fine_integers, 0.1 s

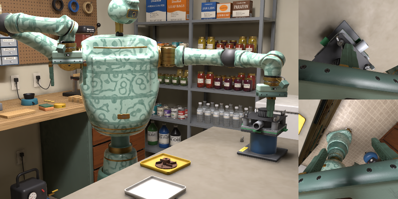R 363 -242 332, 0 0 -100, 0 -100 0, 110. L 504 549 195, 0 0 -100, -25 -97 0, 0. Base. Camera 1688 -213 493, -96 21 -18, 22 98 0
36277,-24212,33197,-31408,5,30,11000,50380,54919,19516,31118,-3977,-10,0,0,0,0

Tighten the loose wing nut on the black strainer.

36231,-24197,33217,-31414,5,7,11000,49529,55397,19483,31073,-3944,-74,0,-3,2,-1
